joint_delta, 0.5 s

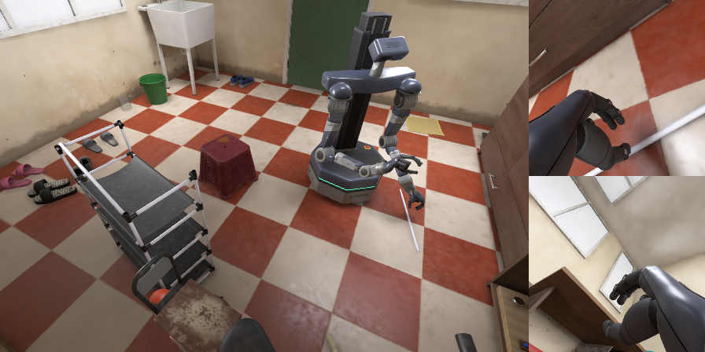R joints 28 20 -52 87 -3 34 20, 561 0 610, 80 59 7, -10 1 100, 31, tips 15 24 125, 23 70 126, 7 70 125, -9 40 66, -21 39 59. L joints 1 2 -4 66 -42 -62 91, 414 304 104, 1 3 -100, -35 -94 -3, 28, tips 15 -25 124, 24 -68 126, 6 -69 125, -10 -40 66, -21 -39 59. Torso joints 82. Base. Camera 1346 -879 1392, -73 14 -67, 18 98 1

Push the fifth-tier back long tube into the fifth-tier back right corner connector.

R500500500500499500500499t500500500r500500500l499501499 L497568495290441599624501t500500500m500500500r500500499l500500500
